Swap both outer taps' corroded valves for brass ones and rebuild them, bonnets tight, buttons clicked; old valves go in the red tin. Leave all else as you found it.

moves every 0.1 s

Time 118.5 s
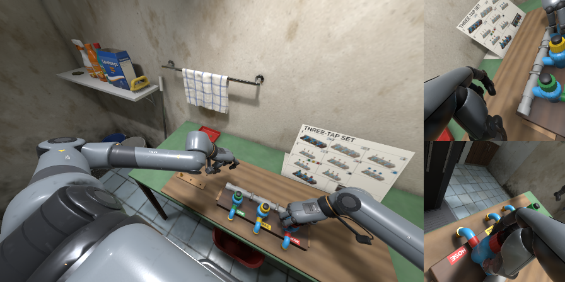C544 R576651290500600499402501519036t515521623i526575625m506572624r487540560e622575208 L513632339500600500410500457022t518480608i526427609m506456575r487460566e403573311

R500500498501550501500t503513498i499492499m500495499r500501498
R500500498501547501500t503512498e495499462
R499500498500545501500r500501499e489515464
R498500498500545501500t502511498m500495499r500501499
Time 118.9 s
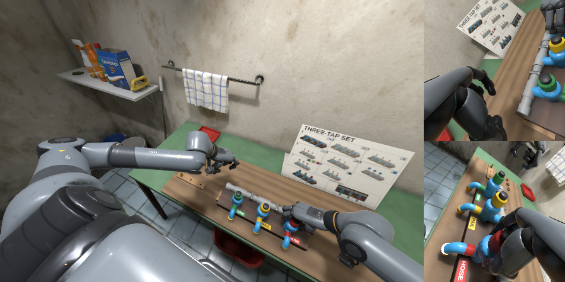C544 R577651290500600499438501579036t516521623i526575625m506572625r487541558e620575193 L513632339500600500410500457022t518480608i526427609m506456575r487460566e403573311

R497500498501546501500i499492499m500496499r500501499
R497501499501548500500t502510499i499493499r500501499
R497501499501551500500
R498501499501555500500t504509499m500497499
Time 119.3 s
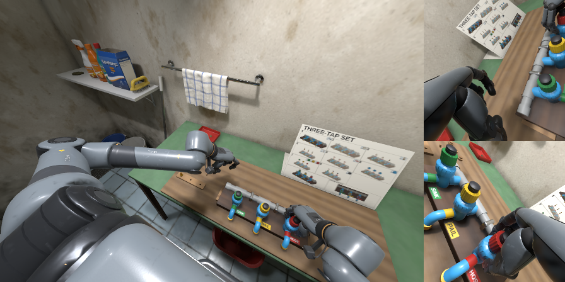C544 R576651290499600500505501600037t515521624i526575625m506572625r486542557e606594182 L513632339500600500410500457022t518480608i526427609m506456575r487460566e403573311

R498501499500556500500i499494499
R498501500500557500500t503508499i500495499
R498502501500556499500m500498499
R498502501499555499500e450536540
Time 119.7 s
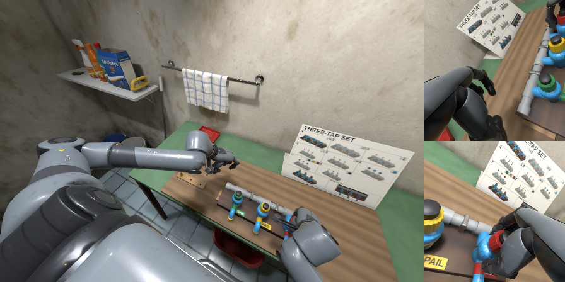C544 R576651290499600501578500563037t516520624i526574625m506572624r486543557e583617189 L513631339500600500410500457022t518480608i526427609m506456575r487460566e403573311

R499501501499546500500t502511498i499494499m500497499
R499501501499534500500t503513497i499493499m500496499
R499501501500519499500t503514497i499492499m500495499
R500501501500507499500t503515497
